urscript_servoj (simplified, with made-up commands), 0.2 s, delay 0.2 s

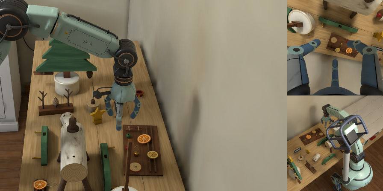R joints 3 16 89 1 66 -78, 490 -24 264, 0 0 -100, 25 97 0, 76, tips 0 -51 147, 37 22 147, -37 22 147. Torso joints 210. Base. Camera 312 -1148 1147, 18 80 -57, 98 -16 8
servoj([0.0502, 0.2746, 1.5452, 0.0101, 1.1457, -1.3696])
rq_move(119)
set_thumb([0.000, -0.051, 0.147])
set_index([0.037, 0.022, 0.147])
set_middle([-0.037, 0.022, 0.147])
set_torso([0.210])
set_base([0.000, 0.000, 0.0000])

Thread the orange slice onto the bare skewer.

servoj([-0.0838, 0.4752, 1.3578, -0.0130, 1.1247, -1.0881])
rq_move(146)
set_thumb([0.000, -0.042, 0.147])
set_index([0.036, 0.021, 0.147])
set_middle([-0.036, 0.021, 0.147])
